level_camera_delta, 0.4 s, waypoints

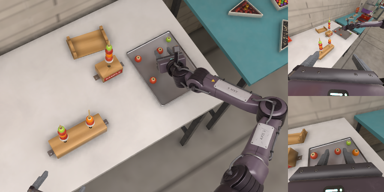R 215 1515 820, -27 55 79, 95 0 32, 45. L -127 1231 217, 35 55 76, 93 -8 -36, 110. Base. Camera 2405, 8 92 38, 100 -9 0

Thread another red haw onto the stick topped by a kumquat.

R502506508500500500500 L500500500 B500500500
